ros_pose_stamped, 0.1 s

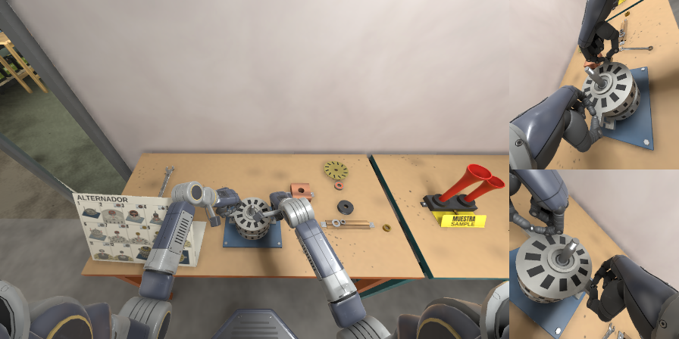R 478 -77 117, 0 0 -100, 98 20 0, 1, tips 16 34 106, 19 56 108, 7 45 63, -10 43 56, -22 42 51. L 479 88 117, 0 0 -100, -58 82 1, 1, tips 18 -34 107, 19 -55 108, 7 -45 63, -10 -43 56, -21 -41 51. Base. Head 0 50. Camera 110 -1 811, 64 0 -77, 0 -100 0
right_pose: {position: {x: 0.4778, y: -0.0772, z: 0.1171}, orientation: {x: 0.634, y: 0.774, z: 0.003, w: 0.000}}
right_gripper: {position: 0.0009}
right_thumb: {thumb_x: 0.0164, thumb_y: 0.0345, thumb_z: 0.1063}
right_index: {index_x: 0.0188, index_y: 0.0561, index_z: 0.1082}
right_middle: {middle_x: 0.0066, middle_y: 0.0447, middle_z: 0.0628}
right_ring: {ring_x: -0.0102, ring_y: 0.0428, ring_z: 0.0565}
right_little: {little_x: -0.0220, little_y: 0.0419, little_z: 0.0513}
left_pose: {position: {x: 0.4791, y: 0.0884, z: 0.1173}, orientation: {x: 0.303, y: -0.953, z: -0.002, w: 0.002}}
left_gripper: {position: 0.0010}
left_thumb: {thumb_x: 0.0182, thumb_y: -0.0341, thumb_z: 0.1067}
left_index: {index_x: 0.0190, index_y: -0.0552, index_z: 0.1081}
left_middle: {middle_x: 0.0067, middle_y: -0.0450, middle_z: 0.0630}
left_ring: {ring_x: -0.0099, ring_y: -0.0427, ring_z: 0.0563}
left_little: {little_x: -0.0214, little_y: -0.0415, little_z: 0.0509}
base: {forward: 0.0000, left: 0.0000, turn_left: 0.000}
head: {pan: 0.001, tilt: 0.872}

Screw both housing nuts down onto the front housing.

right_pose: {position: {x: 0.4766, y: -0.0751, z: 0.1164}, orientation: {x: 0.634, y: 0.773, z: -0.003, w: -0.001}}
right_gripper: {position: 0.0023}
right_thumb: {thumb_x: 0.0164, thumb_y: 0.0330, thumb_z: 0.1063}
right_index: {index_x: 0.0188, index_y: 0.0576, index_z: 0.1082}
right_middle: {middle_x: 0.0066, middle_y: 0.0447, middle_z: 0.0633}
right_ring: {ring_x: -0.0102, ring_y: 0.0430, ring_z: 0.0561}
right_little: {little_x: -0.0217, little_y: 0.0419, little_z: 0.0514}
left_pose: {position: {x: 0.4801, y: 0.0905, z: 0.1172}, orientation: {x: 0.303, y: -0.953, z: -0.002, w: 0.002}}
left_gripper: {position: 0.0020}
left_thumb: {thumb_x: 0.0182, thumb_y: -0.0326, thumb_z: 0.1067}
left_index: {index_x: 0.0179, index_y: -0.0562, index_z: 0.1081}
left_middle: {middle_x: 0.0067, middle_y: -0.0450, middle_z: 0.0641}
left_ring: {ring_x: -0.0100, ring_y: -0.0430, ring_z: 0.0560}
left_little: {little_x: -0.0210, little_y: -0.0415, little_z: 0.0508}
base: {forward: 0.0000, left: 0.0001, turn_left: 0.000}
